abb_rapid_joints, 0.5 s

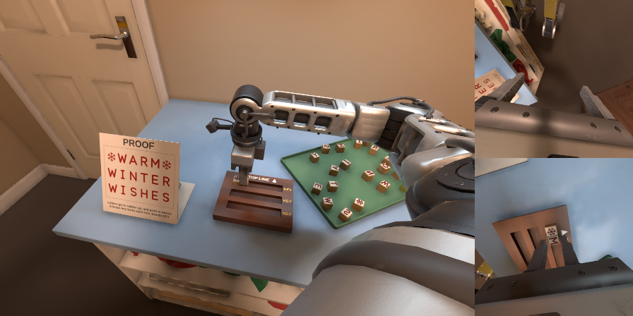R joints 47 62 -54 111 -109 93 1, 396 -296 56, 0 0 -100, 66 -75 0, 28. L joints -21 132 46 132 -49 76 -118, 283 189 277, 0 0 -100, 0 100 0, 110. Torso joints 355. Base. Head -37 43. Camera 106 -50 473, 58 -44 -68, -61 -79 0
T_ROB_R: MoveAbsJ [47.4,62.1,-54.4,111.5,-108.5,93.5,1.4], vmax, fine, tool0;
T_ROB_R: g_MoveTo 28.0;
T_ROB_L: MoveAbsJ [-20.7,132.4,46.3,132.5,-48.9,76.3,-117.9], vmax, fine, tool0;
T_ROB_L: g_MoveTo 110.0;
Set_torso [354.8];
Set_base [0.0,0.0,0.0];
Set_head [-37.4,43.0];

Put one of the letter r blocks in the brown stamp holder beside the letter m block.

T_ROB_R: MoveAbsJ [43.0,76.7,-50.7,112.3,-101.8,87.3,-4.0], vmax, fine, tool0;
T_ROB_R: g_MoveTo 32.0;
